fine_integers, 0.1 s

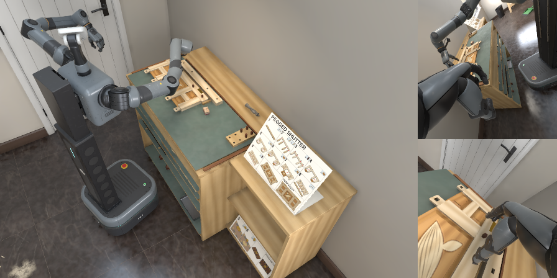R 672 37 928, 0 -1 -100, 16 99 -1, 93, tips 16 -9 123, 28 98 126, 6 103 125, -13 40 67. L 368 453 1004, 0 0 -100, -17 99 0, 20, tips 17 -21 107, 26 -72 109, 6 -44 75, -13 -40 67. Base. Camera -489 -1356 2294, 47 45 -76, 69 -73 0
67173,3743,92770,-2517,-31313,135,9329,1644,-931,12294,2826,9830,12587,560,10267,12480,-1308,4004,6684,36785,45271,100396,-2687,31285,-63,2024,1701,-2115,10727,2625,-7182,10887,560,-4396,7455,-1310,-4023,6663,0,0,0

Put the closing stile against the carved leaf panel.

67258,3387,92750,-3064,-31260,135,9150,1648,-637,12362,2837,10088,12458,560,10115,12482,-1330,3986,6619,36809,45237,100410,-2687,31287,-57,2008,1697,-2136,10718,2584,-7102,10881,560,-4334,7443,-1312,-4070,6656,-2,0,3
